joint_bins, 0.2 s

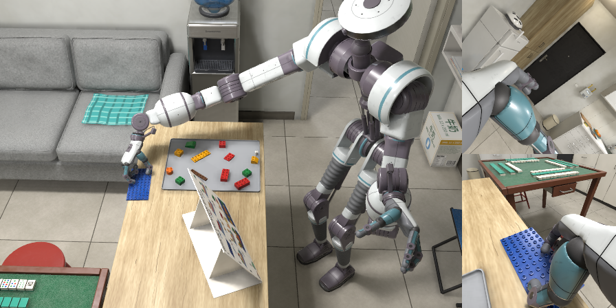R joints 60 36 -26 42 87 -59 -28, 840 -448 18, -10 47 -88, 98 19 -1, 37, tips 23 19 142, 23 97 143, 9 55 93. L joints 31 17 35 138 -11 -78 94, 543 621 524, 96 21 -16, 22 -98 0, 119, tips 21 14 152, 30 -130 154, 6 -130 154. Torso joints 519. Base. Camera 1315 1076 1616, -39 -62 -68, -85 53 0

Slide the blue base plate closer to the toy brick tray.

122 133 129 137 130 128 131 79 128 128 128 128 128 128 128 128 128 128 128 128 128 128 128 128 255 128 128 128 128 128 128 128 128 128 128 128 128 128
